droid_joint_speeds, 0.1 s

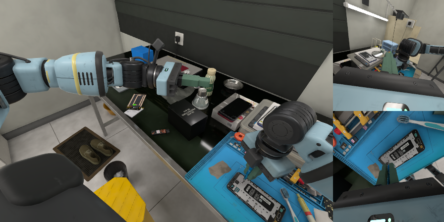R joints 102 15 -73 89 72 -101 110, 519 -34 75, 0 1 -100, -65 -76 -1, 7. L joints 122 64 -99 106 13 29 74, 564 161 288, 34 -94 0, -94 -34 0, 0. Torso joints 359. Base. Camera 201 46 508, 63 41 -66, 55 -84 0

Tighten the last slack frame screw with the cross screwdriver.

[0.09, 0.02, -0.13, 0.00, 0.10, 0.08, -2.13, 0.96, 0.00, 0.00, 0.00, 0.00, 0.00, 0.00, 0.00, 1.00, 0.000, 0.000, 0.000, 0.00]
